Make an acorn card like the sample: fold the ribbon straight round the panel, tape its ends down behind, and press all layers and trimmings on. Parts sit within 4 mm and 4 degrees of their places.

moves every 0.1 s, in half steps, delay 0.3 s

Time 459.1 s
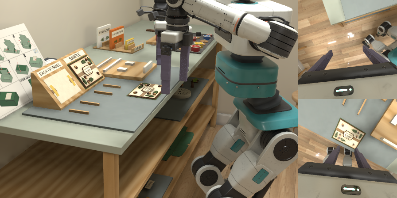C521 R514626671500600500498500600060e525548745 L522611554500600500544500590126e585565519

hold
hold
hold
hold
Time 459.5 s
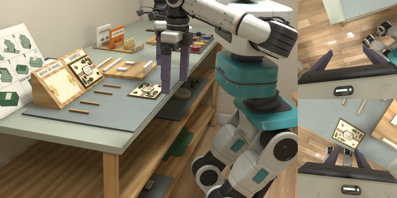C521 R514626671500600500498500600060e525548745 L522611554500600500544500590126e585565519

hold
hold
hold
hold
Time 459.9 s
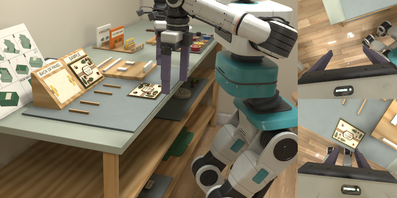C521 R514626671500600500498500600060e525548745 L522611554500600500544500590126e585565519

done
